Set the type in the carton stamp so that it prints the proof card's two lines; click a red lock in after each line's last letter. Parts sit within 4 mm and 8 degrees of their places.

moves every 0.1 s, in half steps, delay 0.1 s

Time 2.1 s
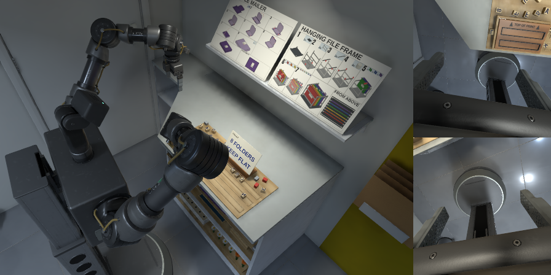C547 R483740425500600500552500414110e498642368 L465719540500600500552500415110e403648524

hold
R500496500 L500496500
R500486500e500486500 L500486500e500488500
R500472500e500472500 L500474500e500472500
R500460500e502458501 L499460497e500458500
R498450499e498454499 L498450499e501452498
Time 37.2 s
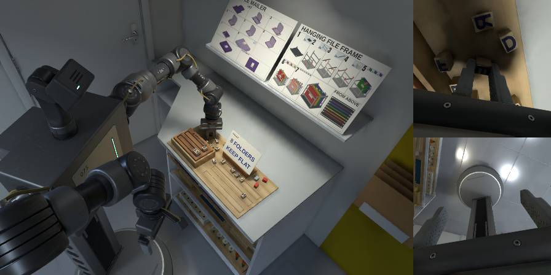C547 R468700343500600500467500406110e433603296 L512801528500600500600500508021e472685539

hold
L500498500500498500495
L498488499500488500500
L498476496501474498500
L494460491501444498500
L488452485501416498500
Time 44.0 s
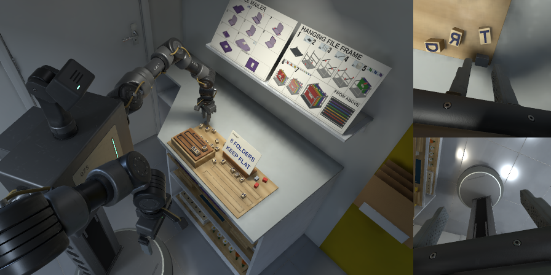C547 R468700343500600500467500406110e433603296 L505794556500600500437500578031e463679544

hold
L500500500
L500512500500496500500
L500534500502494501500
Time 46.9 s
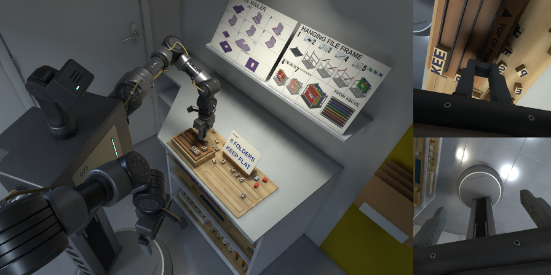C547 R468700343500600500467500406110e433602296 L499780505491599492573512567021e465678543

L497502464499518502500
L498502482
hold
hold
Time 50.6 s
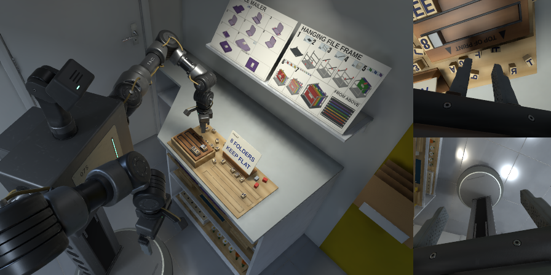C547 R468700343500600500467500406110e433602296 L500779523500600500470500596031e457672546

L501584534500466500500
L499568516501490498500
L499542504
L498520499
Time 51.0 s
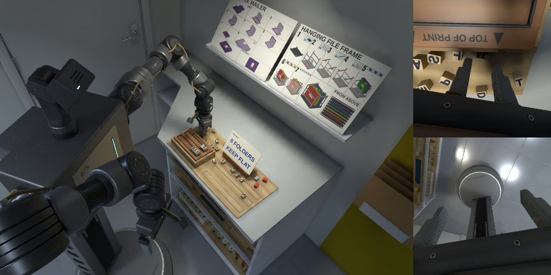C547 R468700343500600500467500406110e433602296 L500793528500600500456500590031e462678544

hold
hold
hold
hold
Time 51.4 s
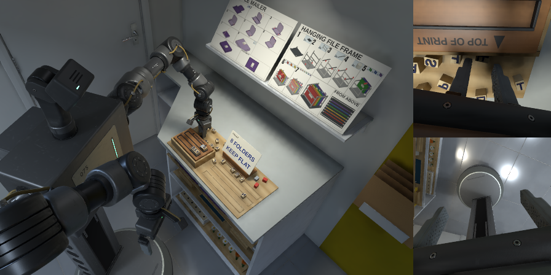C547 R468700343500600500467500406110e433602296 L500794528500600500456500590031e462678544

hold
L501514498
L501530498
L500536500
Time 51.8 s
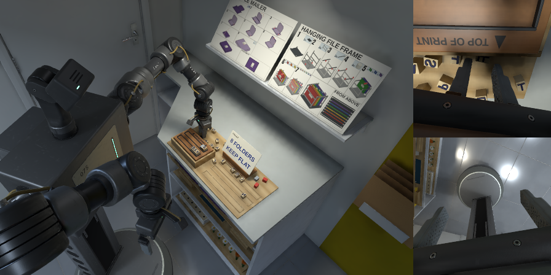C547 R468700343500600500467500406110e433602296 L500797527500600500456500590031e464680544

L499528502
L500516500
L501508498500500500486
hold
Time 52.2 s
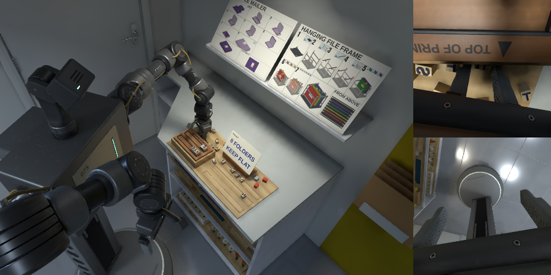C547 R468700343500600500467500406110e433602296 L501801528500600500456500590031e465682543

hold
hold
L500496500
L498484499500500500495
L498462499
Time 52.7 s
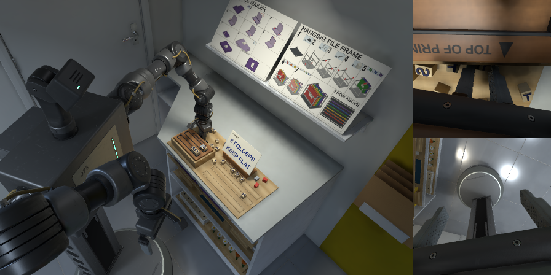C547 R468700343500600500467500406110e433602296 L501800528500600500456500590021e465682543

L500424500500494500500
L499392497500486500500
L498378492501466503500
L495380482502444504500
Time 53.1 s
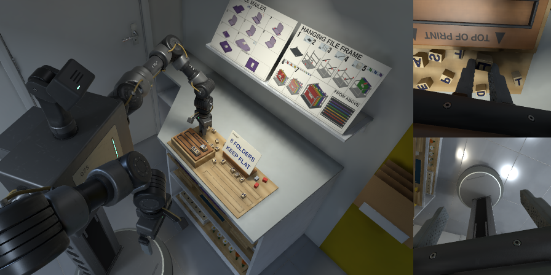C547 R468700343500600500467500406110e433602296 L500784527501600500451500587021e457672546

L495396472504424505500
L495412465504412508500
L493434459503406509500
L491450456502400508500
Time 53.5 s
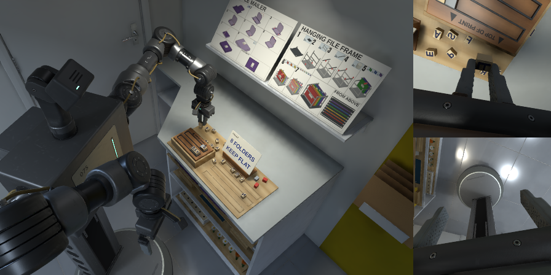C547 R468700343500600500467500406110e433602296 L499764522497600502414496550021e455669547

L492468451502400508500
L490482450499398509500
L491500448499398509500
L492520451497402508500
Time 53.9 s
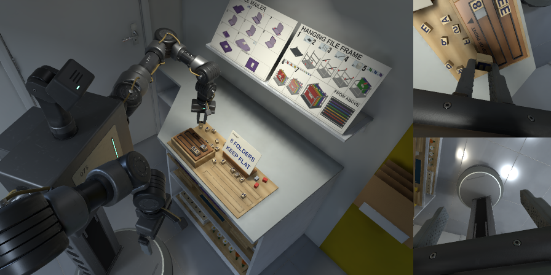C547 R468700343500600500467500406110e433602296 L497759513491600498402491483021e458670546

L493552457497424505500
L493580467498446503500
L496590481499472502500
L497580493
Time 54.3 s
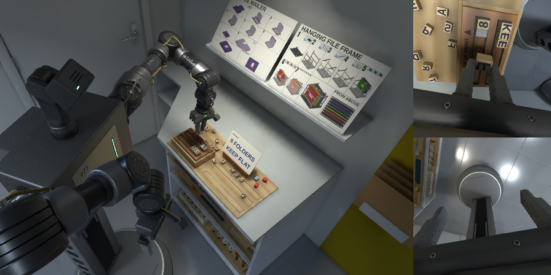C547 R468700343500600500467500406110e433602296 L496770505489599492421487440021e463675544

L500554500
L500528500
L498510499
hold
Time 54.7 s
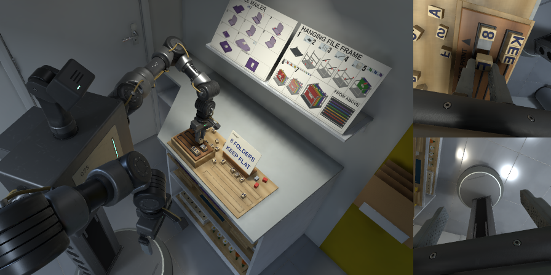C547 R468700343500600500467500406110e433602296 L496780504490599492422487439021e465678543

hold
hold
L502514501
L501528503
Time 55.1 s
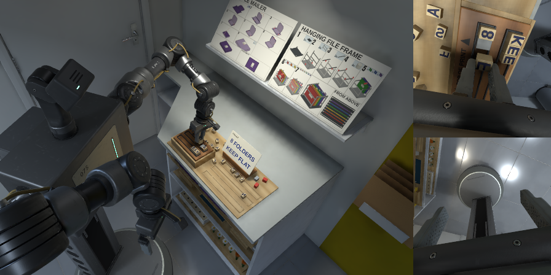C547 R468700343500600500467500406110e433602296 L496781504490599492422487439021e465678543

L500528500
L501516498
L503508499
L504506501501500498500
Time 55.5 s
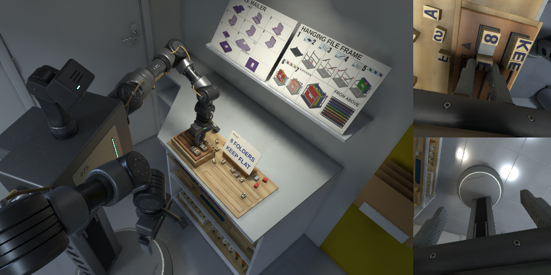C547 R468700343500600500467500406110e433602296 L496785504490599492422487439021e466680542

L504504498506500492500
L502504497512500486500
L501506498513500485500
L501506498509500489500
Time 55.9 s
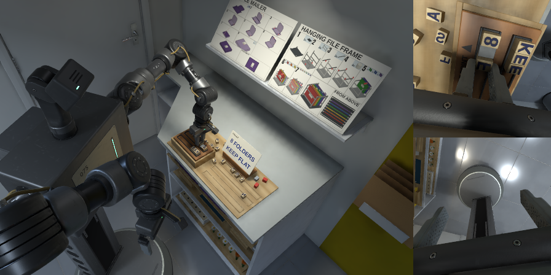C547 R468700343500600500467500406110e433602296 L496786504497600498421496438021e466680542

L500504500504500493500
hold
hold
hold
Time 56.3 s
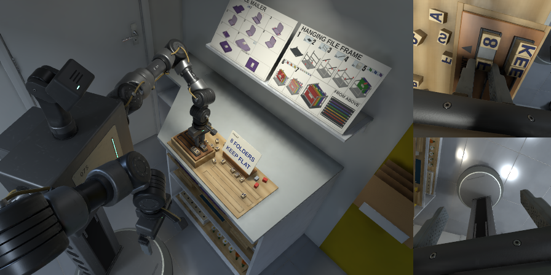C547 R468700343500600500467500406110e433602296 L496787504500600500421500438021e466680543

L500500500500500500510
hold
hold
hold
L500490500
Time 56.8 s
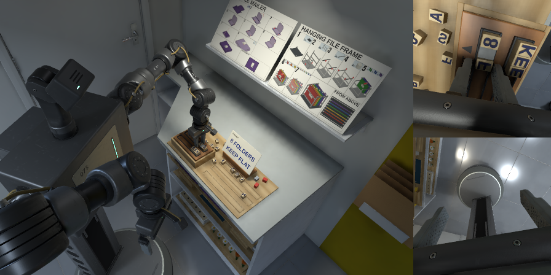C547 R468700343500600500467500406110e433602296 L497787504500600500421500438031e466680543

L500474500
L507464493502516501500
L519464482505546503500
L541476467509574504500
